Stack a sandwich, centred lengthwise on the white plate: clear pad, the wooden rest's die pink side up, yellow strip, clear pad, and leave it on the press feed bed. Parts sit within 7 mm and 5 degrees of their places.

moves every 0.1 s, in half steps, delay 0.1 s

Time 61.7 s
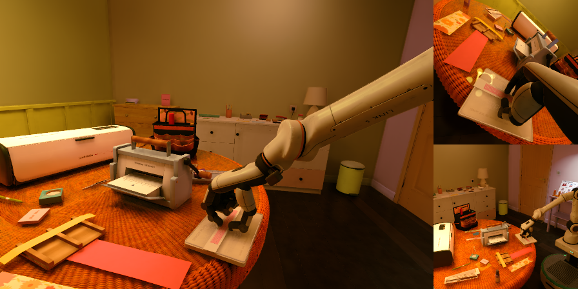C514 R512586378496600501411496546004t524548655i525584656m509562605r486557594l470556584e607471302

R505500495500496500500t500503500i500499500m500500501r500500501l501500500
R505498497502496501500t500502501i500502501l501500502
R505500497502496501500t500501501i500501500
hold
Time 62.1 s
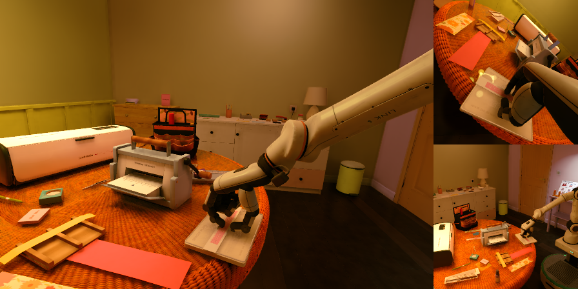C514 R513586377496600502410496542002t525548654i526583656m509562605r486557594l470556584e608471301

Rt500501500
hold
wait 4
R501502498
hold
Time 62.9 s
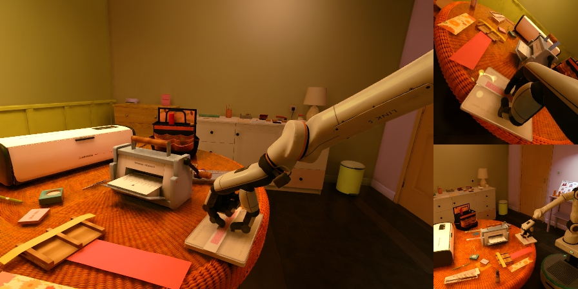C514 R513586377496600502409495542002t525549655i526584657m509562605r486557594l470556584e608471301

R500502500
R502502501
hold
R500498500
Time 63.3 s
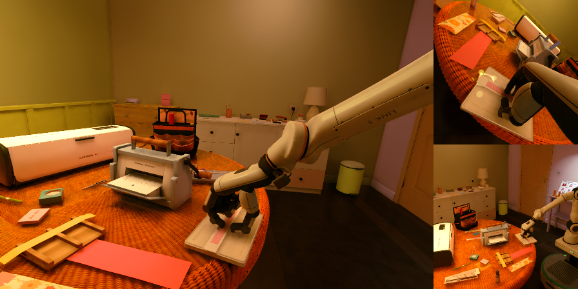C514 R513586377496600502409495542002t525549655i526584656m509562605r486557594l470556584e608471301

hold
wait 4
R502500499t500497500i499503500
R505500497t500494500i499506500
Ri499506500
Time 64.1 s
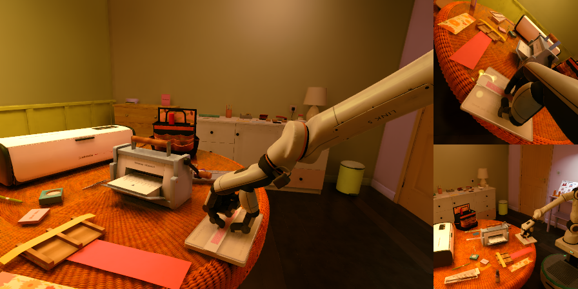C514 R513586377496600502409495542003t525549655i526584657m509562605r486557594l470556584e608471301

R504500499i499505500
R504500499
hold
R502500499
